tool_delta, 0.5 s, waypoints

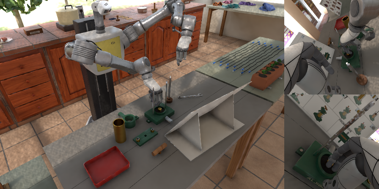R 56 689 916, -7 100 -6, 65 1 -76, 27, tips 15 29 134, 26 72 135, 7 72 135, -11 43 71. L 212 500 1065, 0 100 0, 34 0 94, 17, tips 15 -28 134, 17 -74 136, 7 -47 80, -11 -43 71. Base. Camera 765, -2 57 82, 100 3 0

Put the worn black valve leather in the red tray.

R499545502499501500499t500500500i500500500m500499500r500500501 L500500500500500500499t500500500i500500500m500501500r500500500 B500500500
